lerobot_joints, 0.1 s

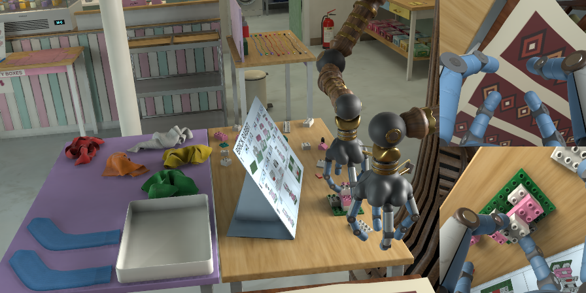R joints -14 40 -75 80 39 -91 89, 417 287 68, 0 1 -100, 100 -4 0, 25, tips 0 -20 178, 116 0 177, 0 25 178, -116 0 177. L joints 102 65 -100 97 63 -84 -10, 449 692 160, 0 0 -100, -99 15 0, 60, tips 0 40 179, 40 0 179, 0 -40 179, -40 0 179. Torso joints 531. Base. Camera 858 1739 909, -2 -91 -41, -99 6 -8
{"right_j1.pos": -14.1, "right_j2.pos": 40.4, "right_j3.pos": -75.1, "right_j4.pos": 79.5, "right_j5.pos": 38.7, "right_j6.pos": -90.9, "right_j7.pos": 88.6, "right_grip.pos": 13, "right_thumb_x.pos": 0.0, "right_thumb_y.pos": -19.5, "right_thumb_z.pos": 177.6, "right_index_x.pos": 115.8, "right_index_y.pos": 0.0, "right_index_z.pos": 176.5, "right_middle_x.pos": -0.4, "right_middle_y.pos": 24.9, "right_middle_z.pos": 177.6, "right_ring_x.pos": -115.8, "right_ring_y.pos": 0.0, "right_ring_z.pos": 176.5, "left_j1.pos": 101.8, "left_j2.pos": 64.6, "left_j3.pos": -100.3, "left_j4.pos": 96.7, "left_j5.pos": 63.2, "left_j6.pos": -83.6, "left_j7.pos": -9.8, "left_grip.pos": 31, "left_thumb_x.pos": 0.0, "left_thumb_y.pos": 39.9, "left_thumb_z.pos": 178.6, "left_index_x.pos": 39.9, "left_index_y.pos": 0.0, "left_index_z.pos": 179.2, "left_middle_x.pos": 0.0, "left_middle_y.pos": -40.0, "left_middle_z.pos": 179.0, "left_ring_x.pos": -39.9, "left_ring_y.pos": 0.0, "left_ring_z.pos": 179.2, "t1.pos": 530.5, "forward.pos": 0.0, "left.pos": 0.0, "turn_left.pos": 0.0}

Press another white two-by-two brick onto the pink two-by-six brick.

{"right_j1.pos": -14.3, "right_j2.pos": 40.3, "right_j3.pos": -75.1, "right_j4.pos": 78.8, "right_j5.pos": 38.5, "right_j6.pos": -90.4, "right_j7.pos": 88.3, "right_grip.pos": 5, "right_thumb_x.pos": 0.0, "right_thumb_y.pos": 1.9, "right_thumb_z.pos": 164.1, "right_index_x.pos": 116.0, "right_index_y.pos": 0.0, "right_index_z.pos": 176.5, "right_middle_x.pos": -0.3, "right_middle_y.pos": -6.8, "right_middle_z.pos": 157.9, "right_ring_x.pos": -115.6, "right_ring_y.pos": 0.0, "right_ring_z.pos": 176.7, "left_j1.pos": 101.7, "left_j2.pos": 64.6, "left_j3.pos": -100.3, "left_j4.pos": 96.6, "left_j5.pos": 63.2, "left_j6.pos": -83.6, "left_j7.pos": -9.8, "left_grip.pos": 31, "left_thumb_x.pos": 0.0, "left_thumb_y.pos": 39.9, "left_thumb_z.pos": 178.6, "left_index_x.pos": 40.2, "left_index_y.pos": 0.0, "left_index_z.pos": 179.3, "left_middle_x.pos": 0.0, "left_middle_y.pos": -40.2, "left_middle_z.pos": 179.3, "left_ring_x.pos": -40.2, "left_ring_y.pos": 0.0, "left_ring_z.pos": 179.3, "t1.pos": 530.4, "forward.pos": -0.1, "left.pos": 0.0, "turn_left.pos": 0.0}
